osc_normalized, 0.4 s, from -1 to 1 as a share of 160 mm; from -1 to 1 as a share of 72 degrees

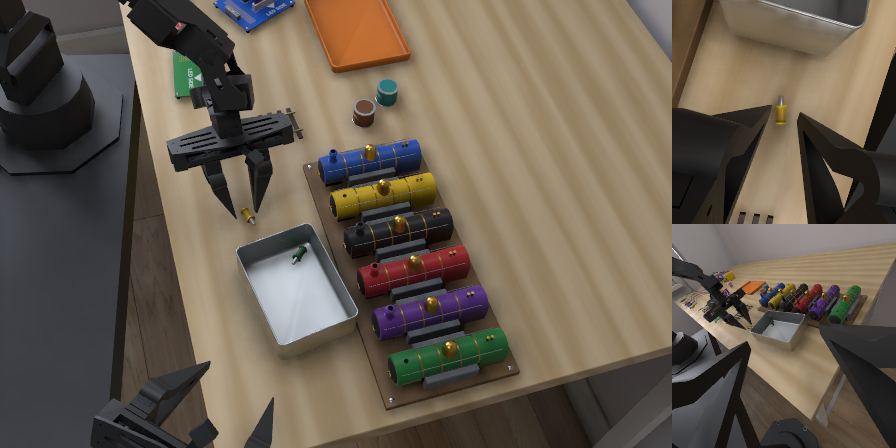R 334 -54 167, 49 79 -36, 83 -55 -6, 66. L 341 255 21, 10 -41 -91, -96 -29 2, 26. Camera 373 -317 836, 9 55 -83, 100 -8 5

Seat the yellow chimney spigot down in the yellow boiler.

[0.000, 0.000, 0.000, 0.000, 0.000, 0.000, -1.00, -0.003, 0.031, 0.033, -0.160, -0.106, 0.144, 0.23]
